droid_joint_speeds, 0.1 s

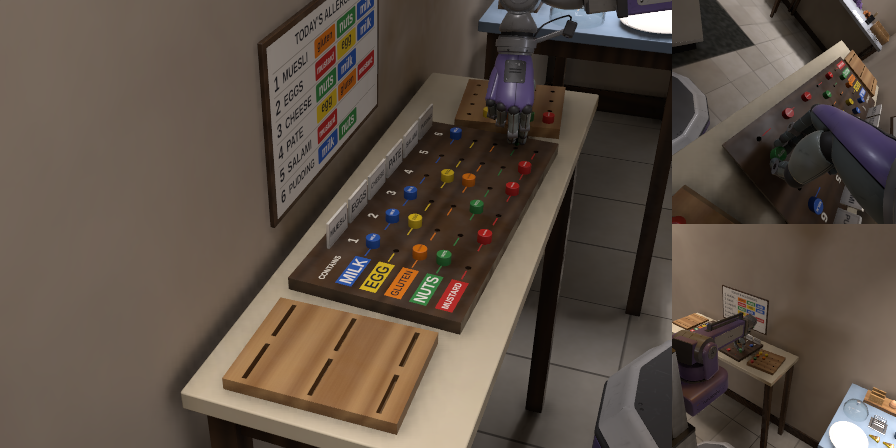R joints -11 79 27 23 -80 -94, 513 151 51, 4 -24 -97, -18 95 -24, 13, tips 16 32 122, 24 60 122, 6 60 124, -8 29 64, -17 31 56. Torso joints 687. Base. Camera 278 1533 742, 32 -78 -54, -93 -37 -2

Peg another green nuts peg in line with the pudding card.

[-0.02, -0.01, 0.020, -0.01, -0.08, -0.19, 1.00, 0.000, 0.000, 0.000, 0.000, 0.000, 0.000, 0.000, 0.000, 0.000, 0.000, 0.000, 0.000, 0.000, 0.000, 0.000, 0.000, 0.000, 0.000, 0.00]
